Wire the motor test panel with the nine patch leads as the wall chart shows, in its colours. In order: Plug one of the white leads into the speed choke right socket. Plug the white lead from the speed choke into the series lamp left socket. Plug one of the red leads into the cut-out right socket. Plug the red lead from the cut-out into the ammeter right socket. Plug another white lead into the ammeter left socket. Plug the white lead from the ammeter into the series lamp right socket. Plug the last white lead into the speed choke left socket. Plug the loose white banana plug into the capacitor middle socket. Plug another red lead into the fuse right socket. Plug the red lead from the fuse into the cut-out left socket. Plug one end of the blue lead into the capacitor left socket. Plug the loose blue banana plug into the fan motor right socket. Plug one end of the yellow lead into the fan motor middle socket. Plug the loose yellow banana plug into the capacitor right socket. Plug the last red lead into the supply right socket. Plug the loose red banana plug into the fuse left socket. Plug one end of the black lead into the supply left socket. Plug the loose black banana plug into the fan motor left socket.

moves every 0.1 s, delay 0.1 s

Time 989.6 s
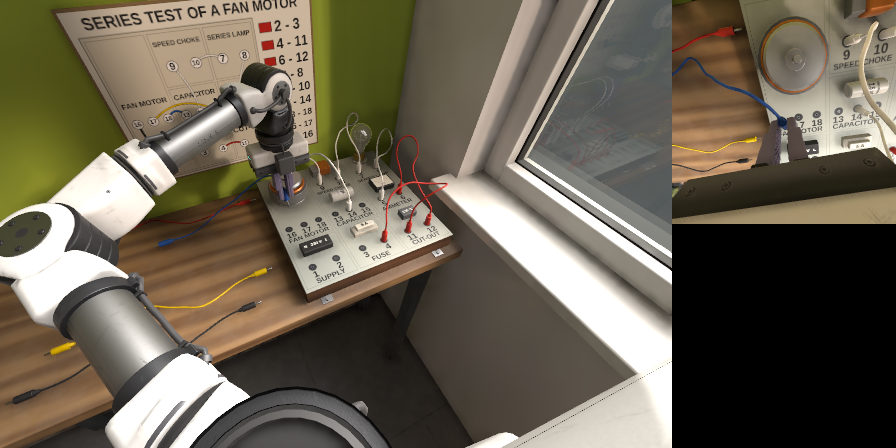C548 R476613374500600501591499542011e423569301

R525491499517532504500
R526494500518531502500
R526497501518531500500e490521489
R525502502518532497500
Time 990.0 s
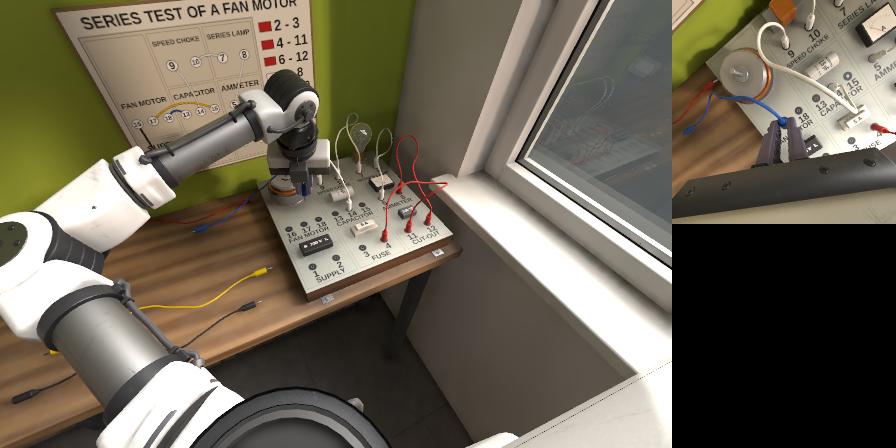C548 R486610373502596527600500496011e420568297

R524507504517532495500
R521513505517532493500
R518517506516531492500e491544478
R514519507514527492500e495541480
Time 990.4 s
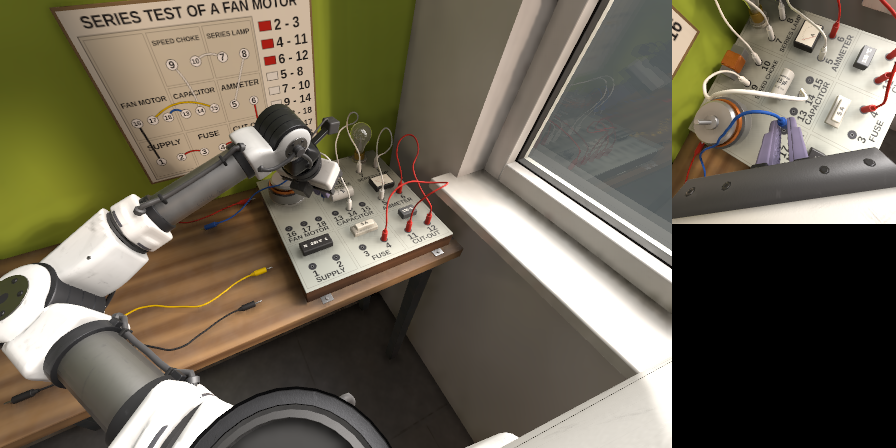C548 R496613375527585545587499450011e415583291

R510518507511522492500
R508519507506513495500
R506517506502505498500
R504510503
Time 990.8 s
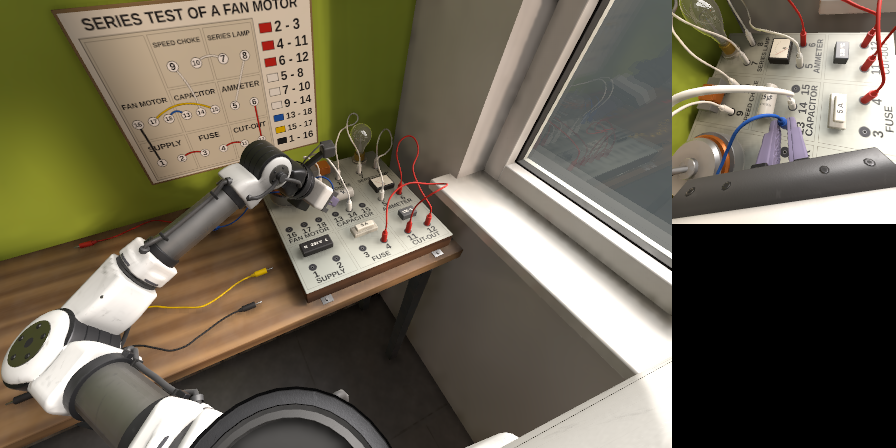C548 R500622378546576546570500429011e415599284

R501503501
hold
hold
R500504499
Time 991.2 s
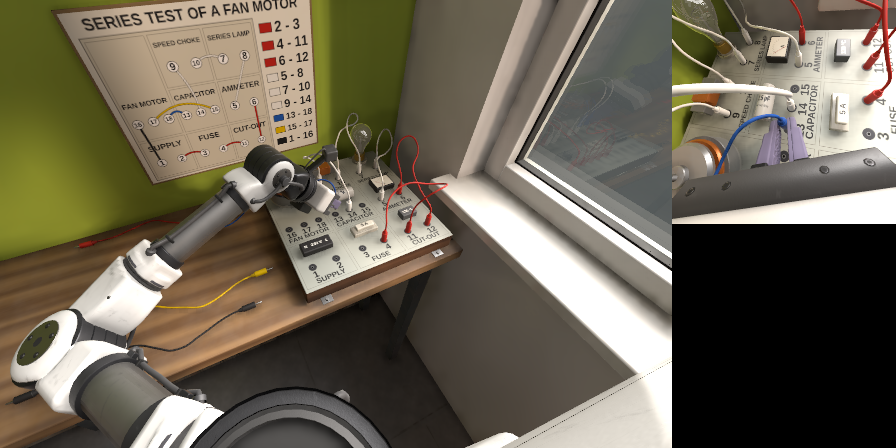C548 R501623378547576546570500429011e416601285

R500507499
R500507499
R500506499
R500507500
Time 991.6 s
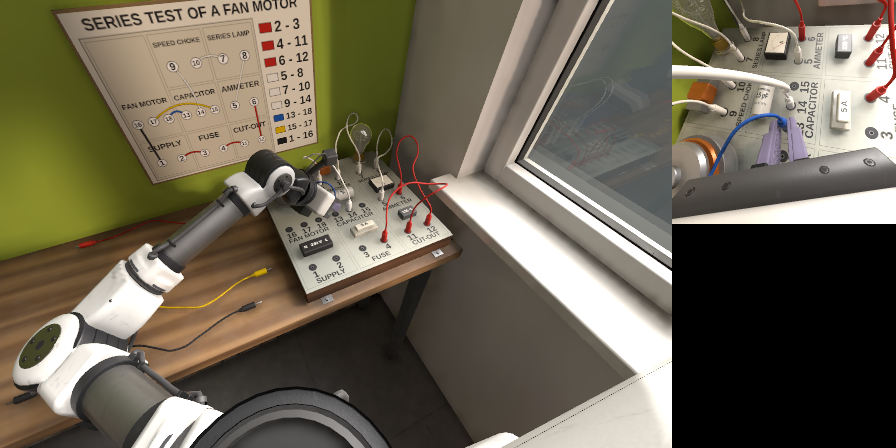C548 R501626378547576546570500429011e416602284

R500507500
R500505500
hold
hold
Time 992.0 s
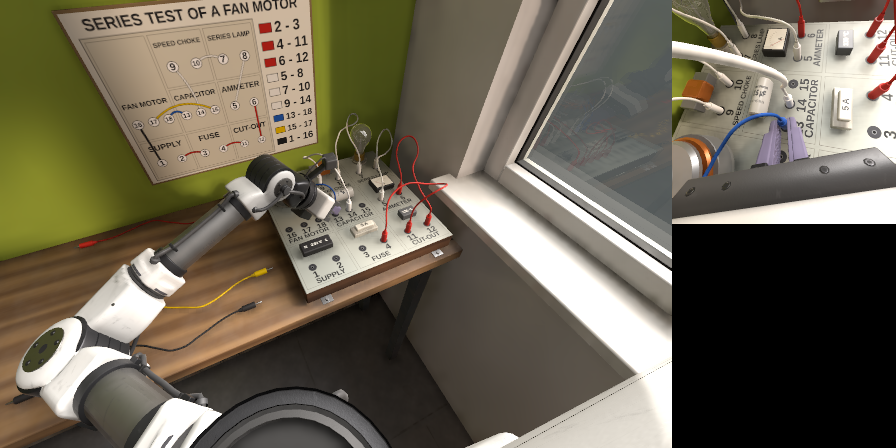C548 R501628378547576546570500429011e416604284

R500507500
R500512500
R500514501e500503499
R500516501
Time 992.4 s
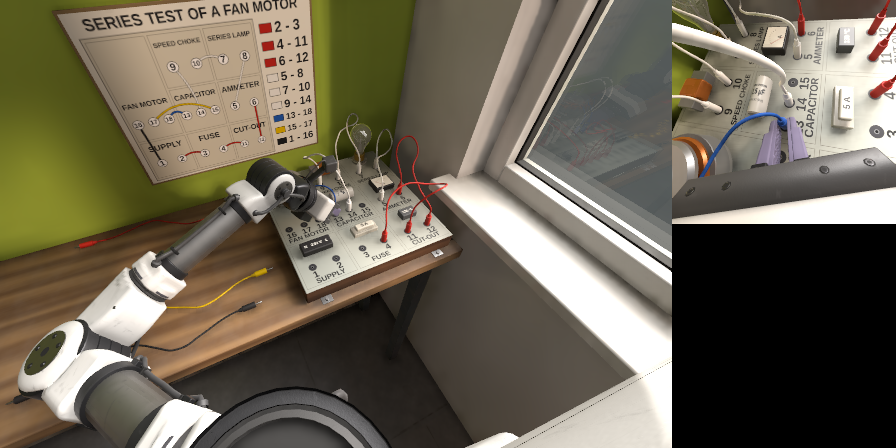C548 R501629378547575547570500429011e416605284

R500516501
R500511501
R500505500
R500500500
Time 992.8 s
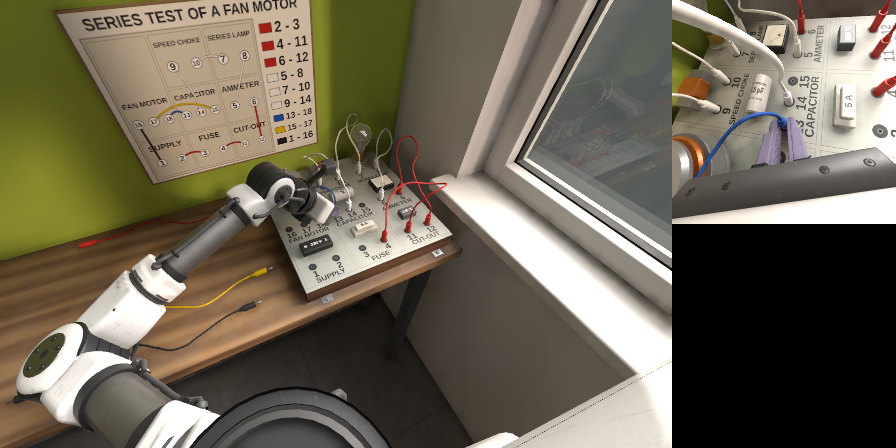C548 R501630378548574547570500429011e416606283

R500499500
hold
hold
R500498500499500500513
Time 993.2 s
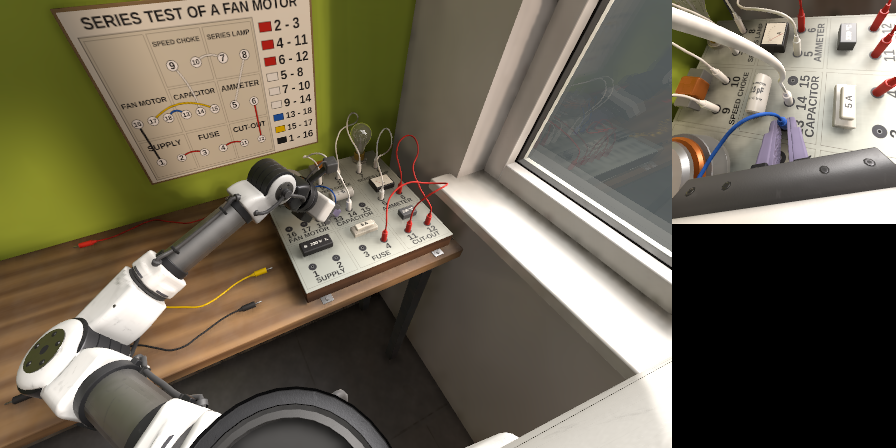C548 R501630378547576546570500429011e416605283

hold
hold
hold
R497497498
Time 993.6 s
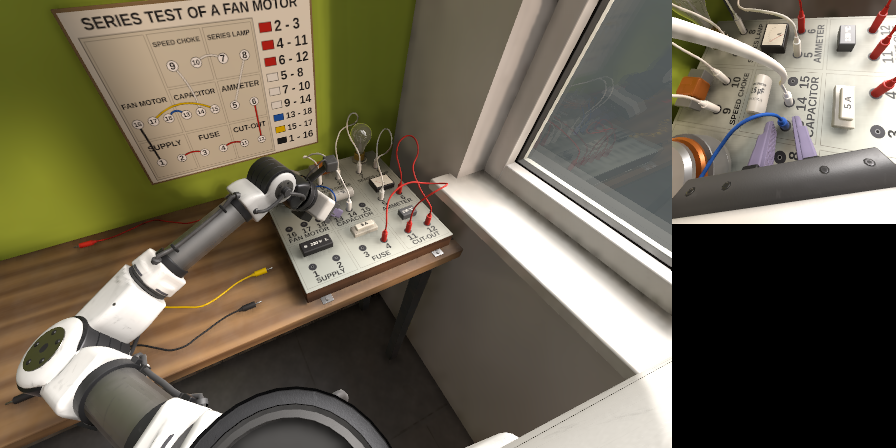C548 R501629378547576545570499429024e416604284

R493489493
R487478487
R482469483e488486482
R476466482496501505500e488469489
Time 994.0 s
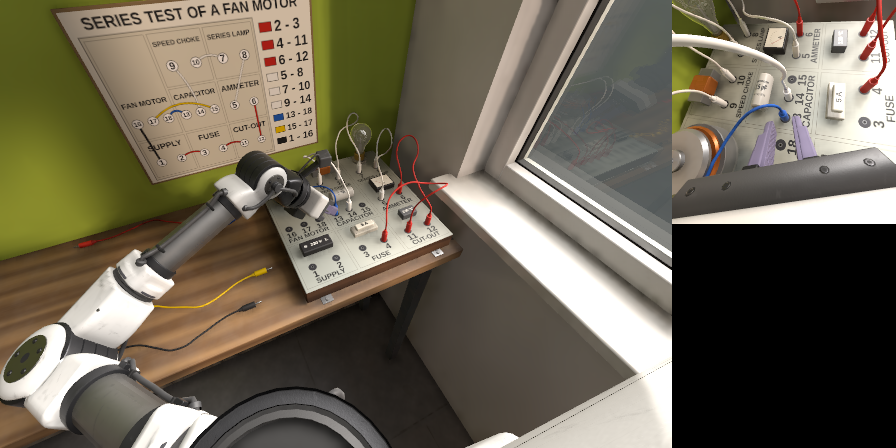C548 R497623374547576545570499429024e414602281

R469465482487503513500
R461470486481504520500
R454480493478505523500
R449493501478505524500e513448526
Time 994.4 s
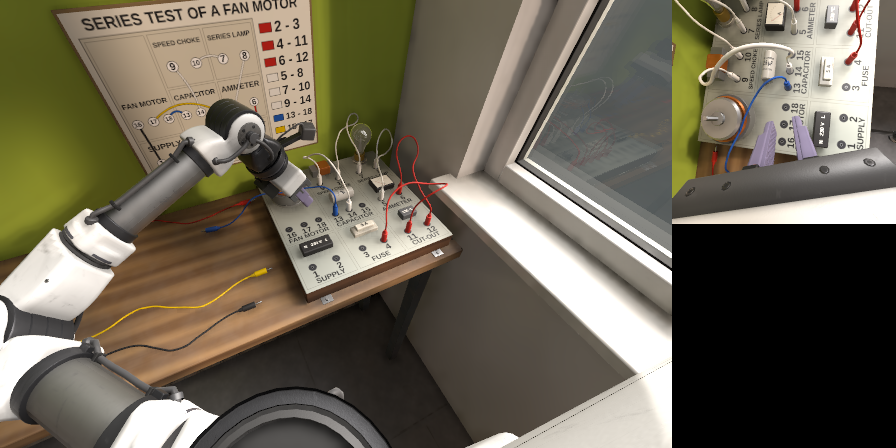C548 R482609368530591528567500426024e411584281

R448504508478505525500e518457529
R449512513479505525500e523469534
R451518517479505526500e529470537
R452522518480505527500e535469539
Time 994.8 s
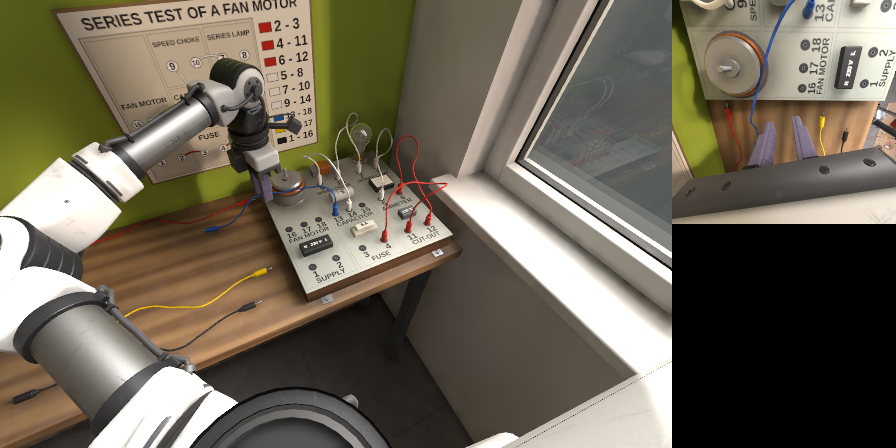C548 R461612372496600496561499421024e418566293

R452523518481505527500e540474541
R456523517483505525500e537490537
R463523514486504521500e531505532
R474522510491503515500
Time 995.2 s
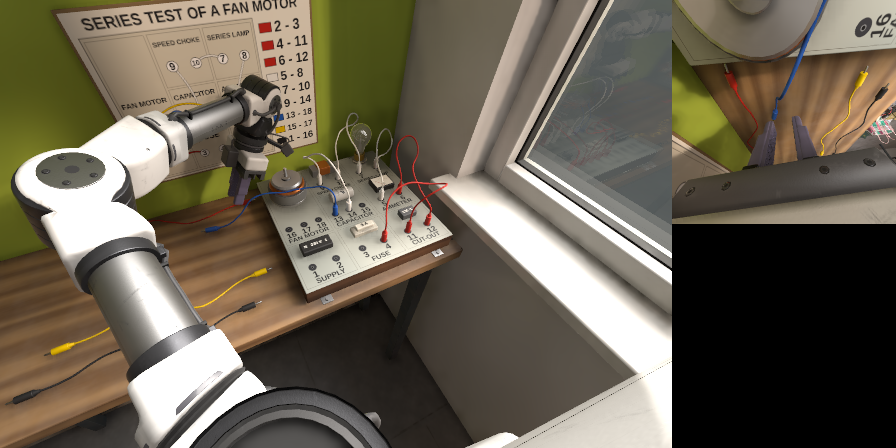C548 R442622379460588472555499417024e433557309

R485519506496502508500
R493514503
R498507501
hold
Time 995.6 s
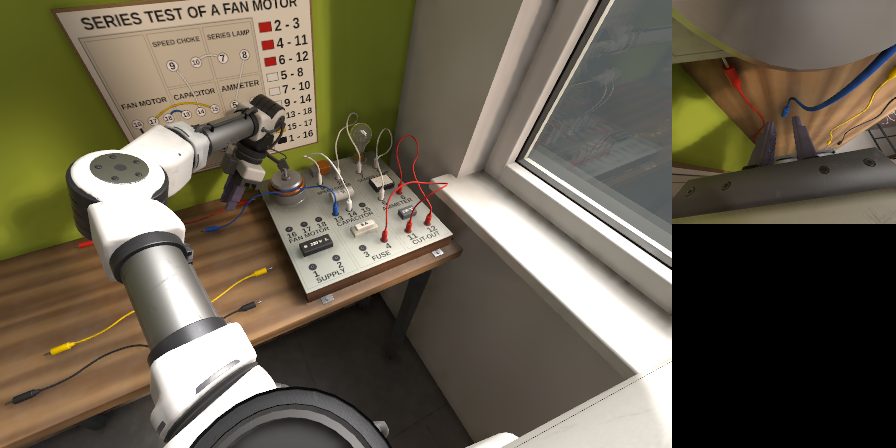C548 R437628381451581468554499416024e438561315

R500501500
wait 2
R493503495499506502500
R485506490498513504500
R477511485497520507500
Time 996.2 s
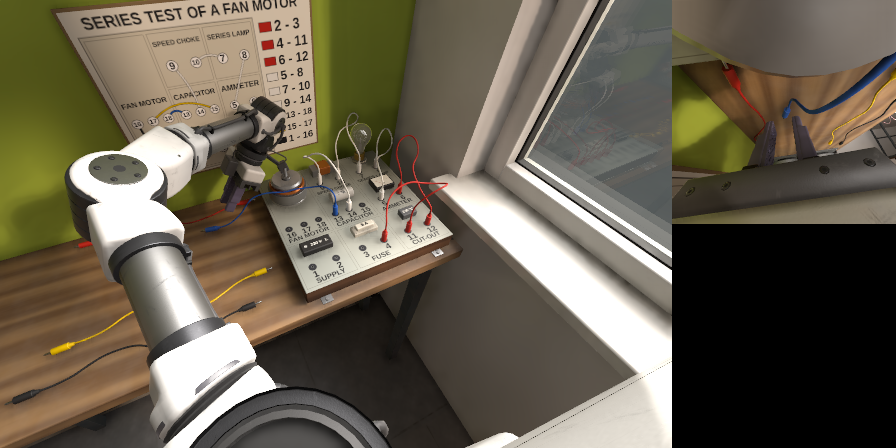C548 R436629380449581470551500414024e437561314

R475515484497523508500e482490480
R481518487497519506500e487493485
R490518493498513504500
R496519498499506504500
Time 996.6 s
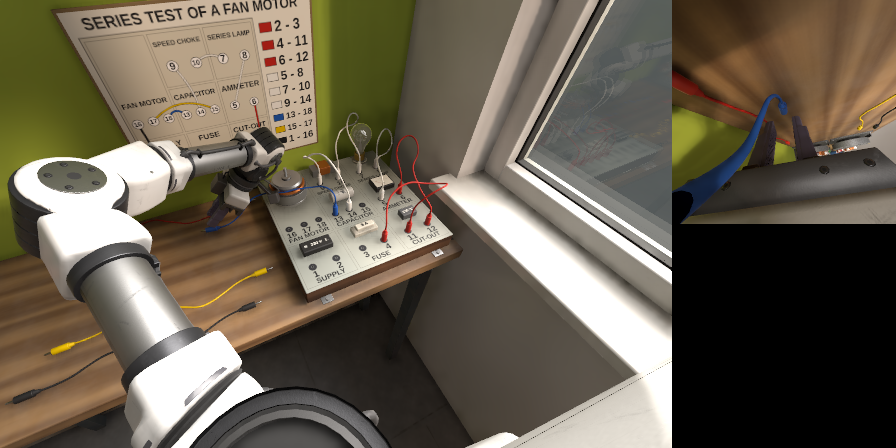C548 R426635374434574484524500403024e430558307

R499518499500502503500
R500511500
hold
R500503500
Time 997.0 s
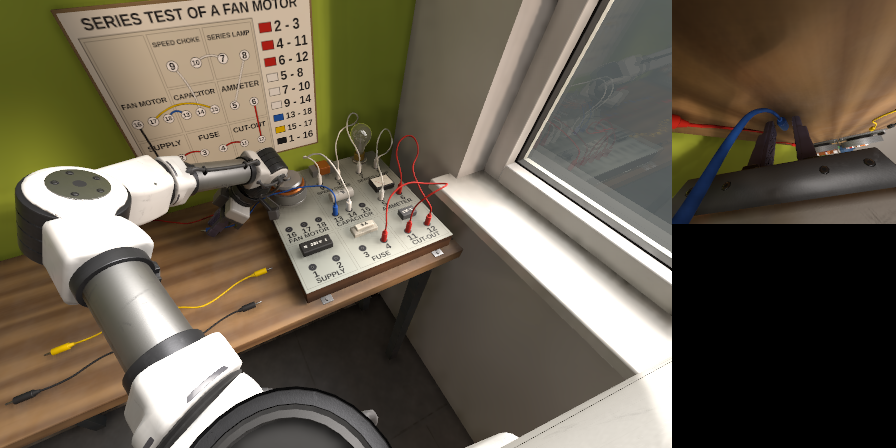C548 R425641374430571488518500402024e430561307

hold
R500503500500500500476
hold
hold
hold
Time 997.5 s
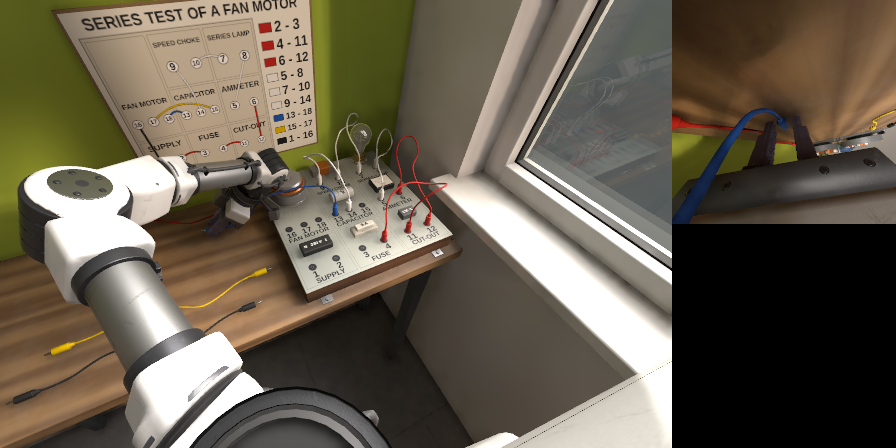C548 R425641374430570488518500402024e430561307

hold
hold
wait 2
R505495501500499499500
R511486502500498498500
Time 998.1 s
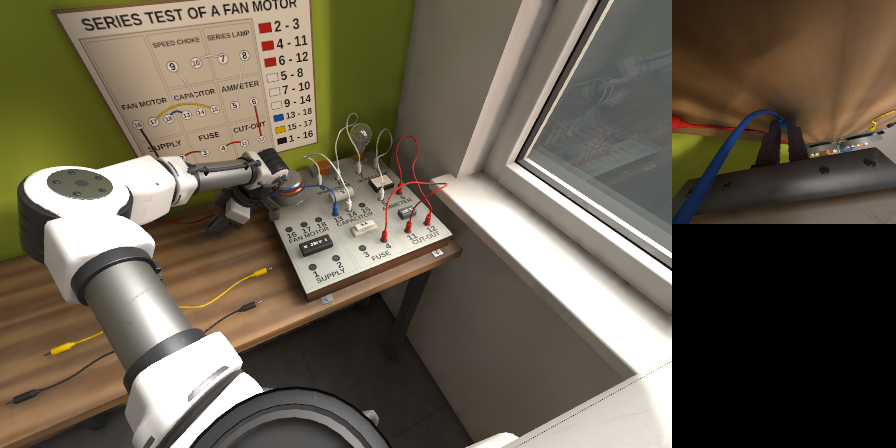C548 R425641374430570488518500402011e430561307

R519477501502494491500
R526474499505489482500e494487489
R531473496508485476500
R536473494509484474500
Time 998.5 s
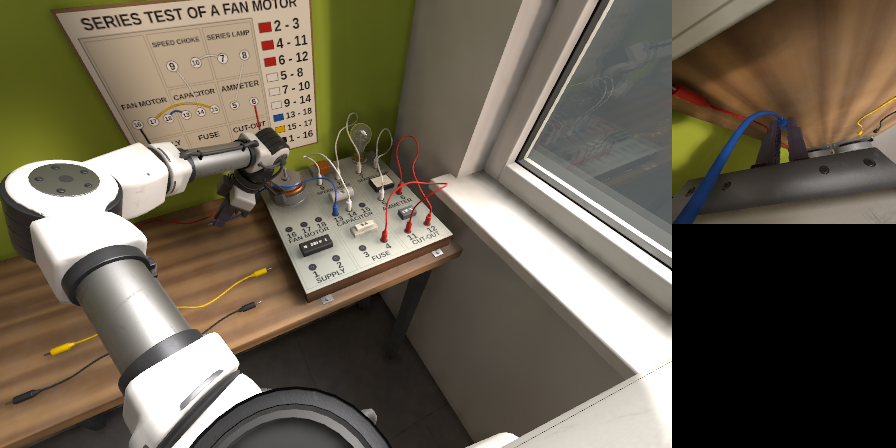C548 R433633374442580484526500403011e429557305

R540474493511484474500
R541476492512483474500e481501474
R542477491514483475500e479503470
R542478491516483476500e478507467
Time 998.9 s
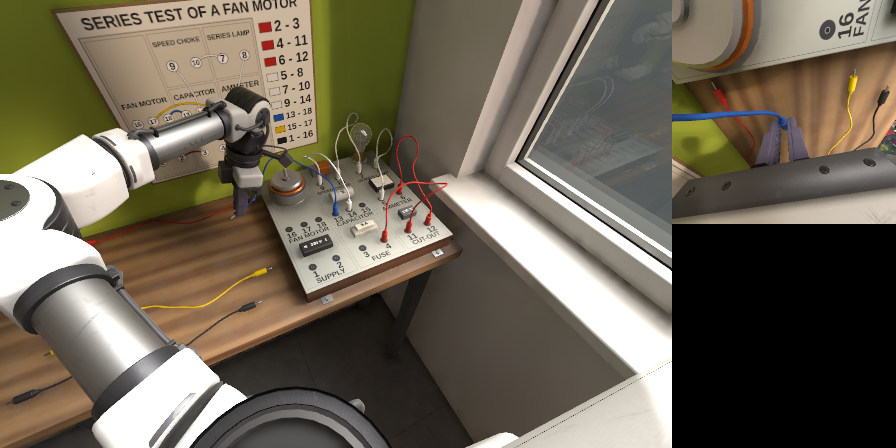C548 R449622371479597489549500413011e422556296

R543480491517483476500e478511465
R544482491519483477500
R546485494520483479500
R546492497521483481500
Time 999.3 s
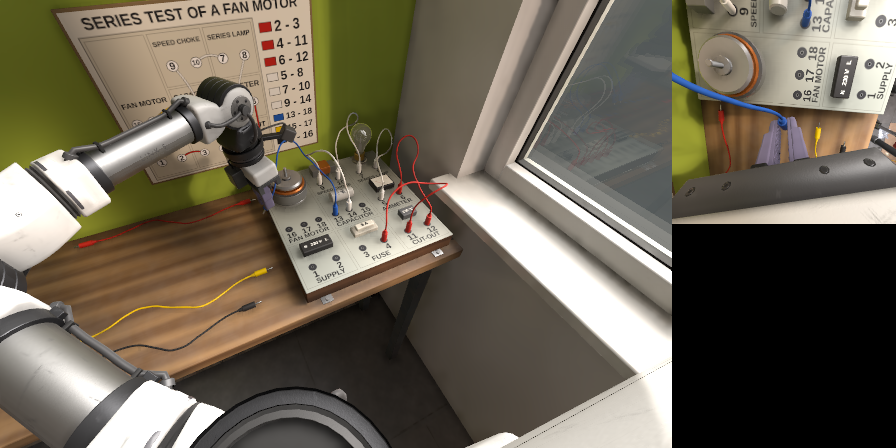C548 R468613367513598513569500428011e413560281

R544505504523483482500e489525478
R539516510523484483500
R529523514521486486500
R518526515517489490500
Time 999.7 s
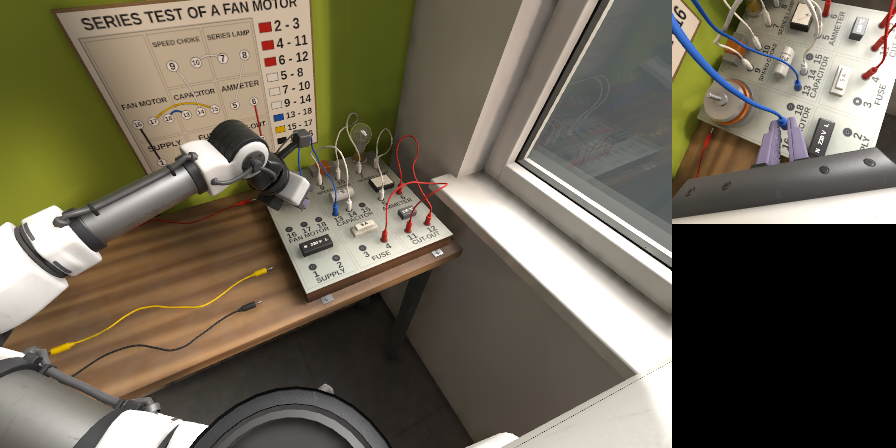C548 R486613368530582548585500448011e408570272

R510523512510494495500
R506518509
R503510505e502503506
hold
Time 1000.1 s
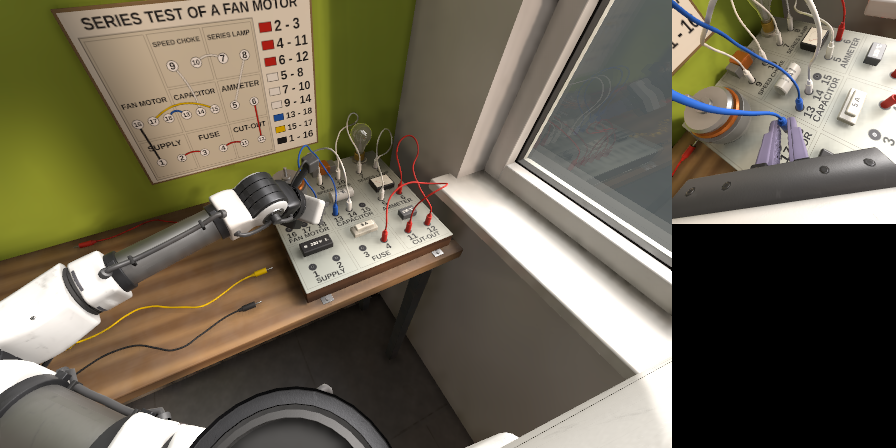C548 R491623373531571563590499457011e407583272

hold
hold
R500503500
R500506500
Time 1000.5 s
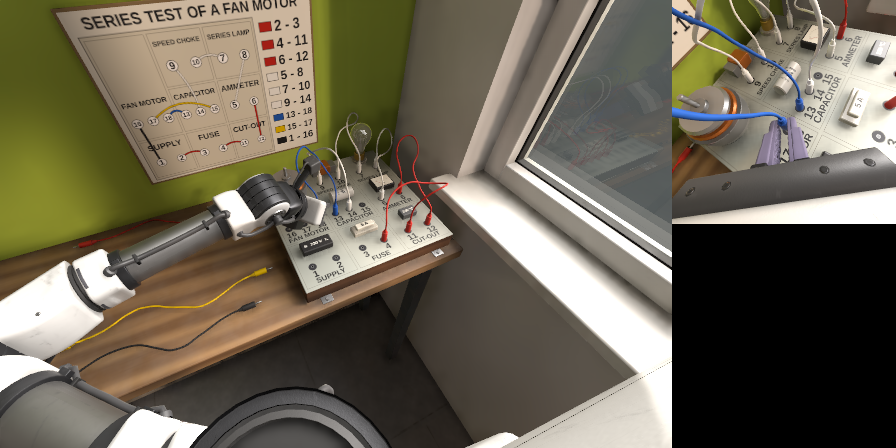C548 R491623373531571563590499456011e408582273

R500506500
R500505500
R500506500
R500507500
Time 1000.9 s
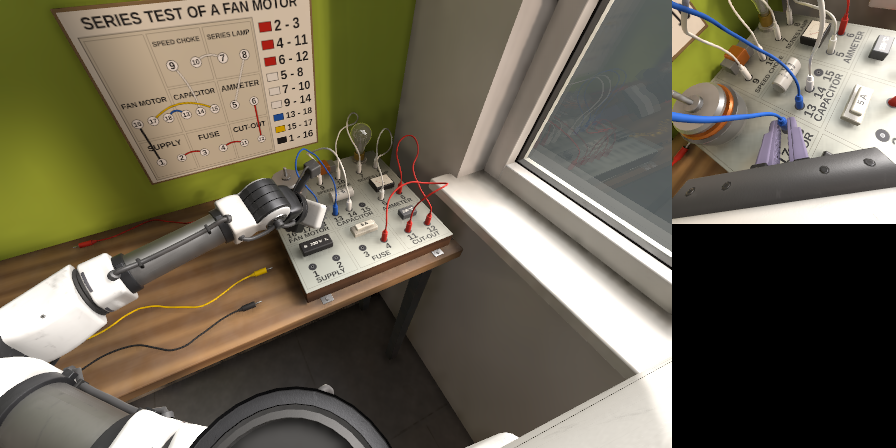C548 R491626373531571563590499456011e408584273

R500505500
hold
hold
hold
R500506500
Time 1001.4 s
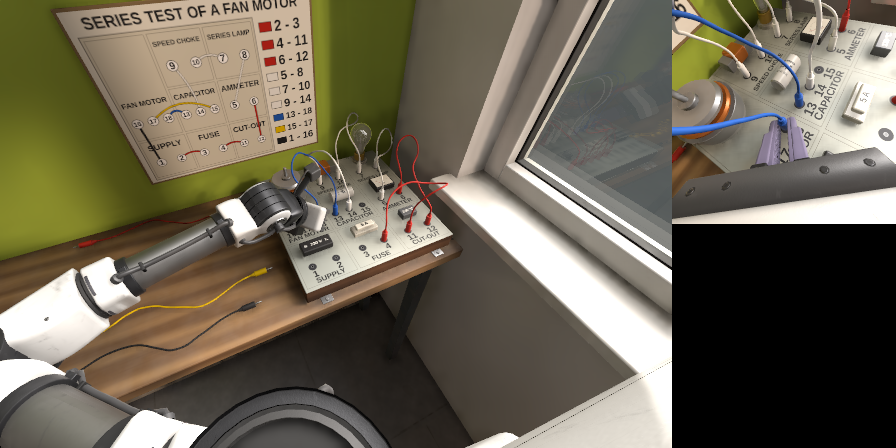C548 R491627373531571563590499456011e408585273

R500511500
R500513500
R500514500
R500512500
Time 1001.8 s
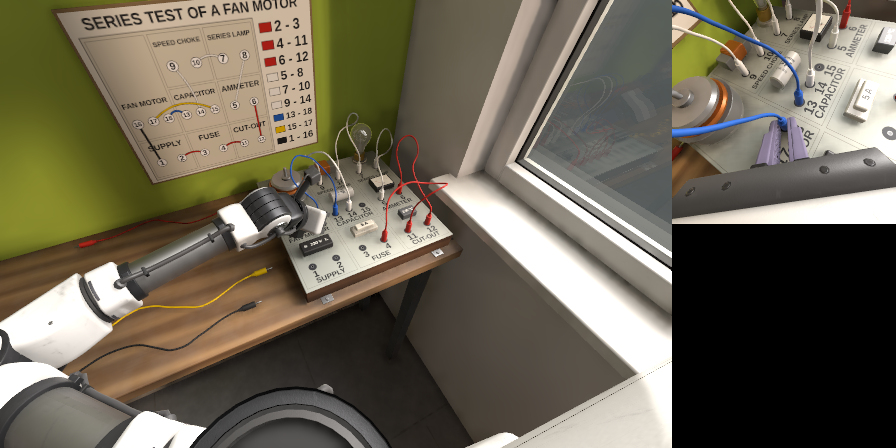C548 R491629374532570564590499456011e408588272

R500511500498500501500
R500506500
R500501500
R500499500
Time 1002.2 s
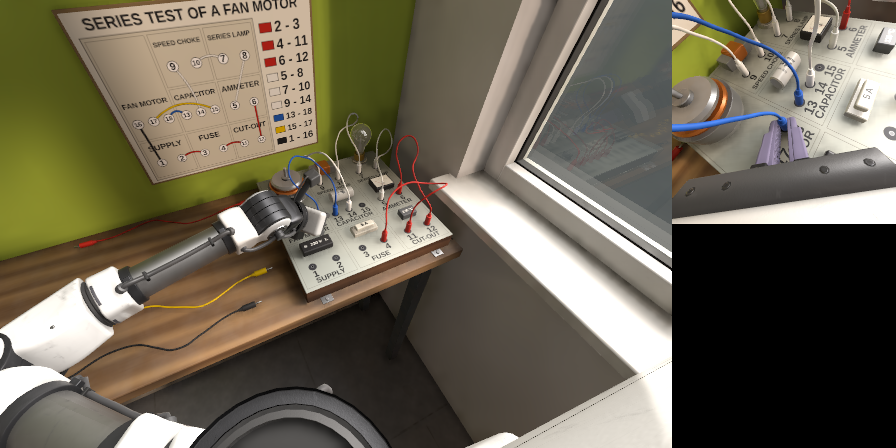C548 R491630374532569565590500456011e408589272

hold
hold
R500499500500500500513
hold
hold
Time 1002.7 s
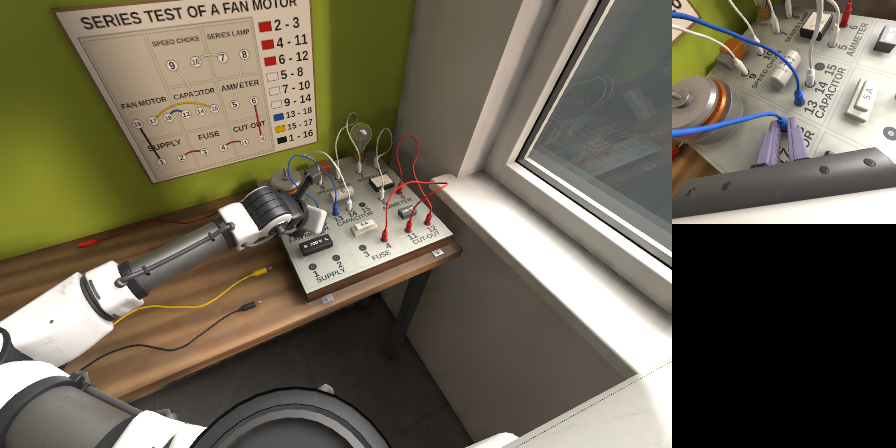C548 R491629373531571564590500456011e408587272

hold
hold
hold
R498497496
